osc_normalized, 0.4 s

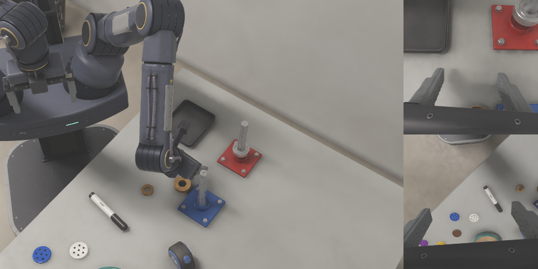R 376 23 1151, 0 0 -100, 0 100 0, 110. L 422 344 859, -35 50 -79, 82 57 0, 72. Camera 1245 100 2159, -56 18 -81, 27 96 3

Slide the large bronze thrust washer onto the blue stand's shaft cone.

[0.000, 0.000, 0.000, 0.000, 0.000, 0.000, -1.00, 0.031, -0.027, 0.057, -0.001, 0.002, -0.150, -0.31]
